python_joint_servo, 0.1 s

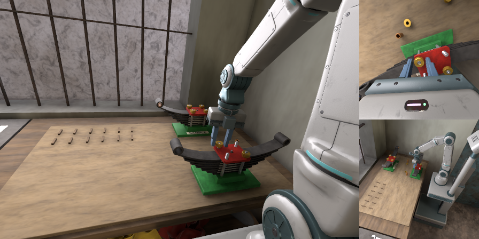R joints 11 6 5 131 -1 44 7, 402 -35 150, 0 0 -100, -22 -98 0, 34. Torso joints 495. Base. Camera -32 256 462, 86 -27 -44, -25 -96 11
arm.servo_j([0.193, 0.099, 0.095, 2.279, -0.012, 0.765, 0.129])
arm.gripper.move(0.034)
torso.move(0.495)
base.move(0.000, 0.000, 0.000)

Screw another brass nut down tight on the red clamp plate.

arm.servo_j([0.228, 0.098, 0.133, 2.278, -0.019, 0.768, -0.387])
